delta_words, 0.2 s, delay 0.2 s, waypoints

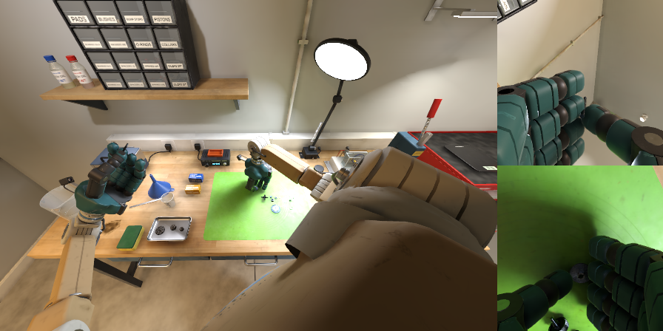R 38 699 555, -2 100 0, 56 1 83, 16, tips 0 -22 180, 43 20 183, 14 20 183, -14 20 183, -43 20 183. L -355 321 349, 55 -67 50, 2 -58 -81, 0, tips 0 15 179, 43 -6 183, 14 -6 183, -14 -6 183, -43 -6 183. Camera 731, 0 70 71, 100 0 0

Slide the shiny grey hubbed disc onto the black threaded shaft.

R right 2 down 2 tipaway 0 close 4t500502500i500498499m500498499r500498499l500498499 L right 1t500495498i500502499m500503498r500502499l500502499
